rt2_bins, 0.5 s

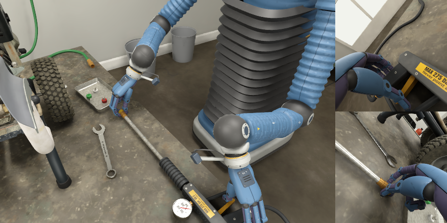R 715 -54 22, 0 -3 -100, 100 3 0, 6, tips 24 51 142, 24 82 142, 4 63 142, -8 29 61. L 631 497 30, 0 0 -100, -13 -99 0, 76, tips 15 1 143, 23 -91 142, 6 -90 142, -11 -90 137. Camera 946 674 676, -38 -64 -67, -86 51 -1

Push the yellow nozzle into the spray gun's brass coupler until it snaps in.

0 127 128 130 128 128 128 243 127 121 130 129 145 129 127 130 128 128 128 128 128 128 128 128 128 128 90 128 132 126 128 131 128 127 130 128 128 130 128
